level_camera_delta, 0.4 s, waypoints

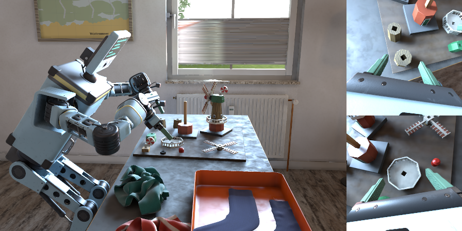R -35 503 1564, 62 77 16, 26 -1 -97, 110. L -93 479 1871, 46 83 -31, -55 -1 -84, 82. Base. Camera 573, 0 26 97, 100 1 0

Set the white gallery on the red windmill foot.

R525540511 L500500500 B500500500
